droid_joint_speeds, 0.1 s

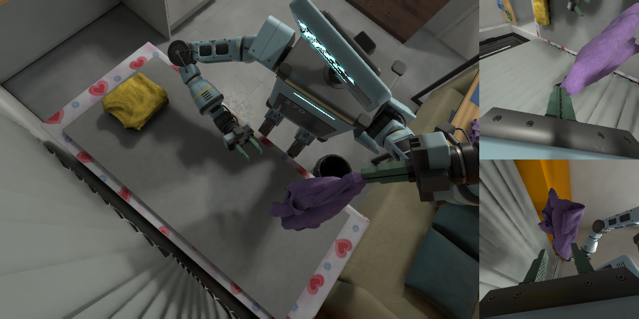R joints 70 62 -89 132 -111 -38 -15, 374 -86 216, 40 81 43, -90 44 0, 45. L joints 146 24 -54 62 107 -101 -129, 452 120 652, 41 -62 -67, 27 78 -56, 2. Torso joints 472. Base. Camera 718 -85 1086, -32 -3 -95, -54 83 16

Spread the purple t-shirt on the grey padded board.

[0.16, -0.09, -0.09, -0.29, -0.41, -0.18, 0.58, 0.63, 0.07, -0.05, 0.05, -0.08, 0.00, -0.03, -0.21, 1.00, 0.000, 0.000, 0.000, 0.00]
